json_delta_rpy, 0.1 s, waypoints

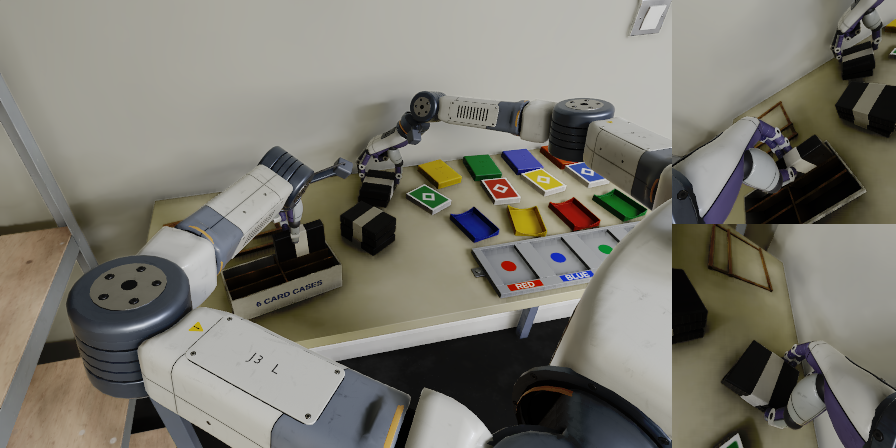R 741 -322 38, 0 0 -100, 84 54 0, 68, tips 15 6 124, 24 90 125, 7 90 125, -10 41 57, -21 41 52. L 639 25 118, -2 -5 -100, -94 34 0, 17, tips 15 -30 125, 24 -62 126, 7 -61 126, -10 -43 56, -22 -42 51. Base. Camera 69 378 671, 60 -49 -63, -65 -76 -3

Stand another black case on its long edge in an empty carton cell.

{"right": {"position": {"x": -0.5, "y": -0.2, "z": 0.4}, "rotation": {"roll": -0.1, "pitch": -0.6, "yaw": -0.1}, "grip": 0.56, "thumb": {"thumb_x": 0.8, "thumb_y": 16.2, "thumb_z": -1.0}, "index": {"index_x": -0.5, "index_y": -8.1, "index_z": 0.1}, "middle": {"middle_x": -0.2, "middle_y": -8.3, "middle_z": -0.9}, "ring": {"ring_x": -0.2, "ring_y": 2.1, "ring_z": -1.4}, "little": {"little_x": 0.2, "little_y": 0.4, "little_z": -0.9}}, "left": {"position": {"x": -1.2, "y": -2.0, "z": -7.3}, "rotation": {"roll": -0.1, "pitch": 0.3, "yaw": 0.0}, "grip": 0.03, "thumb": {"thumb_x": 0.8, "thumb_y": -16.6, "thumb_z": -5.4}, "index": {"index_x": -1.0, "index_y": 6.9, "index_z": -2.0}, "middle": {"middle_x": -0.7, "middle_y": 9.7, "middle_z": -4.0}, "ring": {"ring_x": -0.3, "ring_y": 0.6, "ring_z": 0.1}, "little": {"little_x": 0.8, "little_y": 1.3, "little_z": 1.4}}}
